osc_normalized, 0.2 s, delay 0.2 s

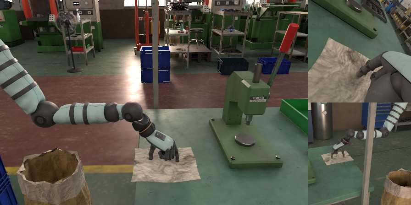R 614 -36 834, 2 0 -100, 97 -24 2, 63, tips 15 -9 123, 25 95 127, 5 44 75, -11 40 66, -27 37 60. Base. Camera 569 -749 1409, 1 91 -42, 100 -1 -1

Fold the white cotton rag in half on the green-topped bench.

[-0.019, 0.005, 0.013, 0.000, 0.000, 0.000, -0.13, 0.003, 0.057, 0.018, 0.000, 0.000, 0.000, 0.000, 0.000, 0.000, 0.000, 0.000, 0.000, 0.000, 0.000, 0.000, 0.000, 0.000, 0.000]
